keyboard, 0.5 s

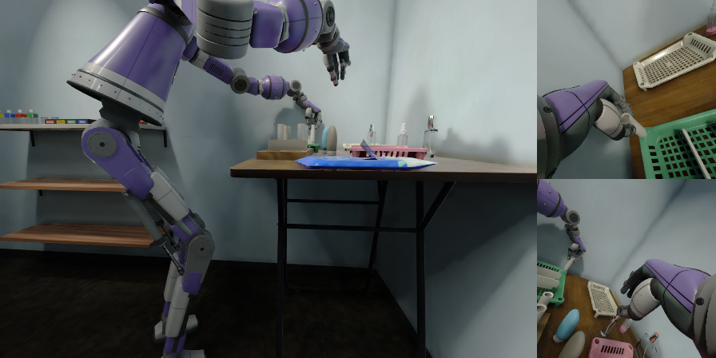R 222 -195 820, 34 82 47, 47 -58 67, 24, tips 15 27 125, 23 66 125, 6 67 126, -10 40 66. L 235 -67 1296, 1 100 -4, -99 0 -11, 14, tips 16 -31 124, 24 -59 126, 6 -59 125, -10 -44 56. Base. Camera 806, 0 16 99, 100 0 0

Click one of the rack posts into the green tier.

L> a1 f12 w1 x14 thumb -2 0 0 index 1 0 1 middle 0 2 0
